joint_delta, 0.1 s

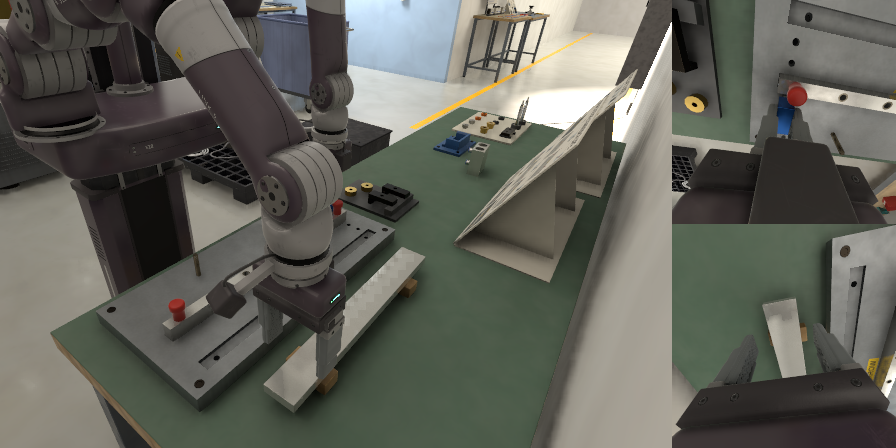R joints 0 60 2 71 0 48 -92, 578 -189 62, 0 0 -100, -100 -2 0, 75. L joints -6 25 29 117 1 9 6, 352 158 43, 0 0 -100, 1 -100 0, 19. Torso joints 803. Base. Camera 798 -440 453, -48 69 -54, 80 60 5

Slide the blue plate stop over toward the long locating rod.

R500501500499500501500500 L500500500499500501500481 B500500500
